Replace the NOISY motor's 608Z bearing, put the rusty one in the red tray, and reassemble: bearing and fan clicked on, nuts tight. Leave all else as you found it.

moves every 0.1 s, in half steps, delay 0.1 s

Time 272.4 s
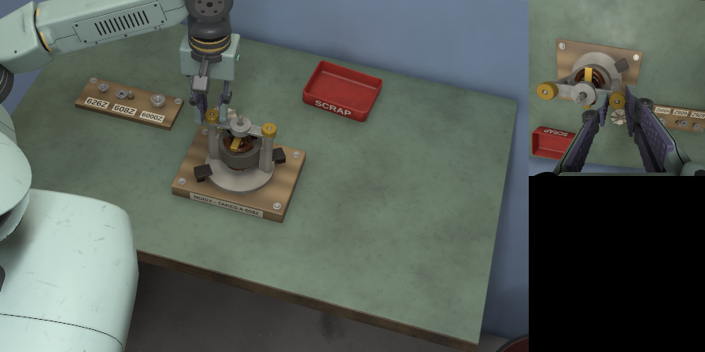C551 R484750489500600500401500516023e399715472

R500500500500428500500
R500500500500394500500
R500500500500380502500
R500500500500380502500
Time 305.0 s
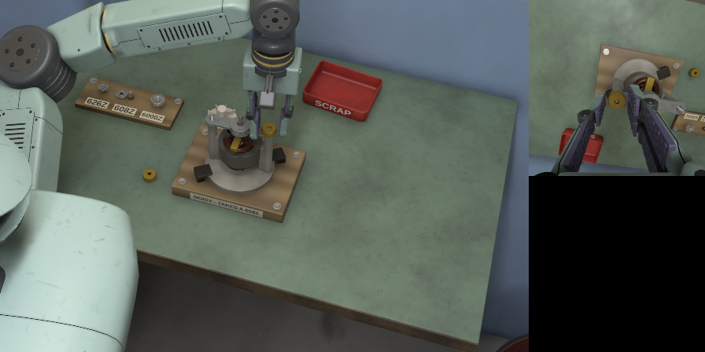C551 R507750482500600500406500534032e421716476

R500500500500624500500
R500500500500626500500
R500502500500620500500e502502500
R500500500500576500500
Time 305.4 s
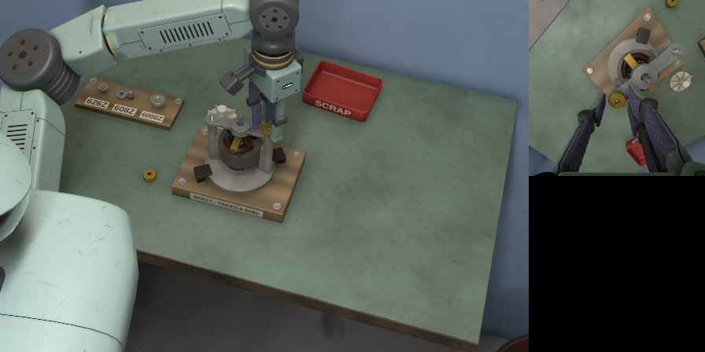C551 R507750482500600500456500590032e422718477

R500498500500532500500
hold
hold
R500500500500450500486
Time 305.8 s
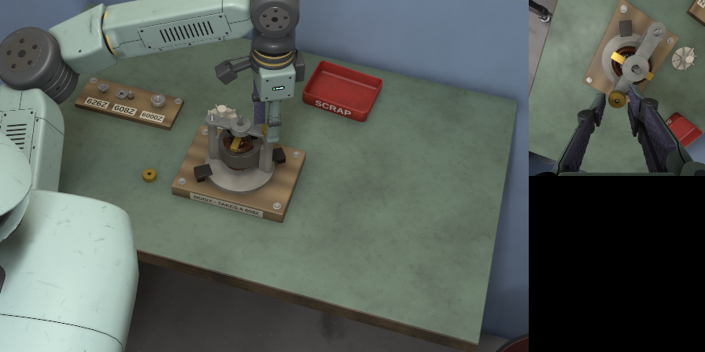C551 R508750482500600500479500598032e422717476

R500500500500400500500
R500500500500374500500e489458485
R500500500500376500500
R500498498500374500500
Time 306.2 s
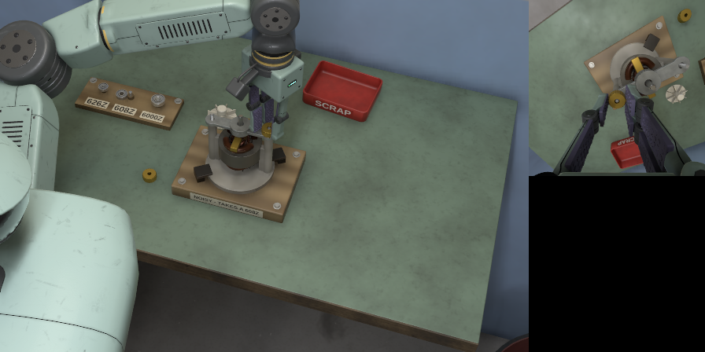C551 R507750482500600500423500563023e420712474

R500498498500376500500
R500498498500376500500e500488494
R500498498500374500500e503508503
R500498498500374500500e503508503
